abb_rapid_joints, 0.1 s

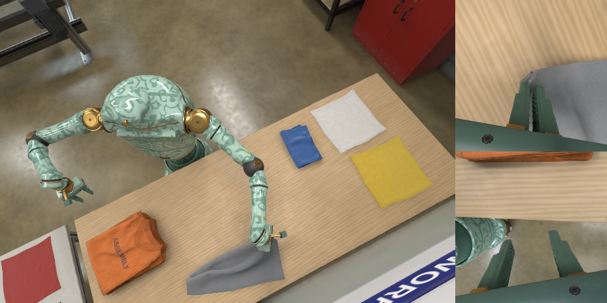R joints 68 75 -48 127 128 -115 43, 401 -317 1018, 13 12 -98, 70 -71 1, 46. L joints 63 54 -42 64 86 -117 123, 540 572 912, 2 29 -96, 100 -7 -1, 6. Torso joints 308. Base. Camera 593 491 2189, -35 -11 -93, -6 99 -9
T_ROB_R: MoveAbsJ [67.6,74.8,-48.2,127.2,128.1,-115.4,43.1], vmax, fine, tool0;
T_ROB_R: g_MoveTo 45.6;
T_ROB_L: MoveAbsJ [63.3,53.7,-41.9,63.6,86.0,-117.4,123.0], vmax, fine, tool0;
T_ROB_L: g_MoveTo 6.0;
Set_torso [308.5];
Set_base [0.0,0.0,0.0];

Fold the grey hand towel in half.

T_ROB_R: MoveAbsJ [67.5,74.7,-48.2,127.0,128.1,-115.4,43.0], vmax, fine, tool0;
T_ROB_L: MoveAbsJ [63.3,53.6,-42.1,63.6,85.5,-117.2,123.1], vmax, fine, tool0;
T_ROB_L: g_MoveTo 7.5;
Set_base [-27.7,29.1,3.5];
